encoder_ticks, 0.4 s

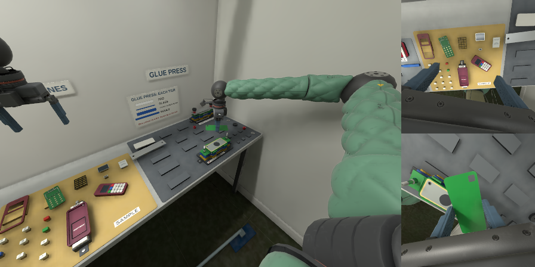R joints 111 63 -113 113 97 -82 -18, 704 -366 135, 0 0 -100, 91 -40 0, 55. L joints 109 59 -89 113 106 -101 56, 676 299 322, 0 0 -100, 0 -100 0, 110. Torso joints 578. Base. Camera 143 -34 551, 75 -31 -59, -38 -92 0
3311,2763,760,3334,3147,1114,1840,55,3289,2715,1030,3338,3250,897,2688,110,578,0,0,2048

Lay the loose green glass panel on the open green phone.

3308,2787,771,3424,3136,1109,1472,52,3289,2715,1030,3337,3250,897,2688,110,579,0,0,2048
